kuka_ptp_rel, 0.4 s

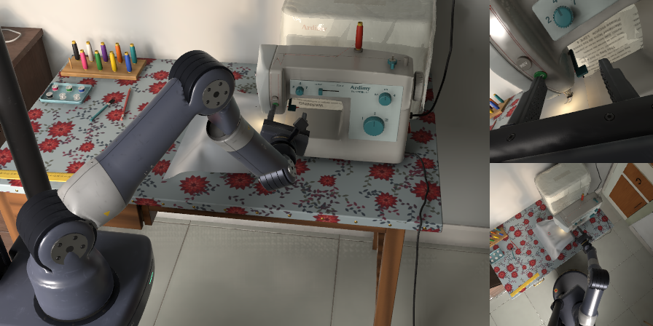R joints -45 66 80 -51 -67 -139, 396 566 168, -2 100 0, 97 2 -26, 66. Torso joints 482. Camera 571 -722 1077, -17 76 -63, 98 18 -5

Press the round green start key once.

PTP_REL {A1 4.31, A2 -3.13, A3 7.54, A4 -2.76, A5 -4.40, A6 -2.64}
GRIP(80.4)
